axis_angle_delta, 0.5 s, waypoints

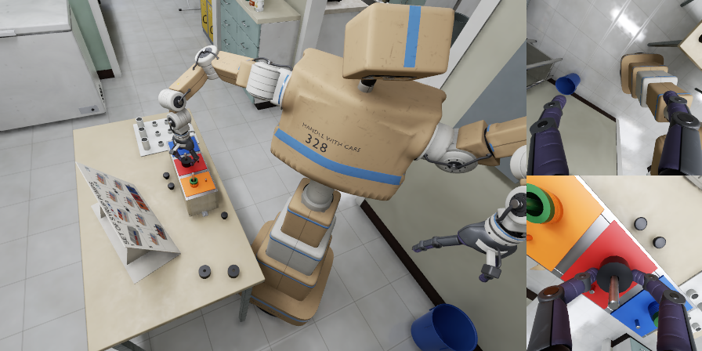R 96 -569 162, 0 0 -100, 5 -100 0, 39, tips 0 -28 146, 0 28 146. L 287 331 517, 0 0 -100, 0 -100 0, 126, tips 0 74 146, 0 -74 147. Base. Camera 719 -4 1093, -60 -20 -78, -43 90 10

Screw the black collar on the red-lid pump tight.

right position: 0.0 -0.1 0.1; rotation: 0.00 0.00 1.00 54.6; gripper: 5.6; thumb: 0.0 -0.9 0.0; index: 0.0 0.8 0.0
left position: 0.0 0.0 0.0; thumb: 0.0 0.0 0.0
base: 0.0 0.0 0.0
